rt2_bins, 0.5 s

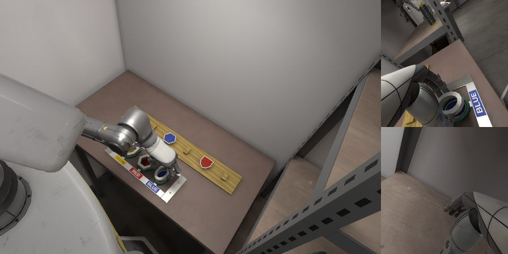R 578 -455 220, 0 0 -100, 100 0 0, 104, tips 9 -10 133, 25 112 135, 7 113 135, -11 113 131. L 387 109 48, 0 0 -100, -38 93 0, 41, tips 14 -23 134, 26 -79 135, 6 -80 135, -11 -46 60. Camera 117 -184 869, 48 36 -80, 70 -70 10

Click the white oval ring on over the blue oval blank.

0 128 128 128 128 128 128 0 128 128 128 128 128 128 128 128 128 128 128 128 128 128 107 128 128 126 190 128 128 128 128 128 128 128 128 128 128 128 128
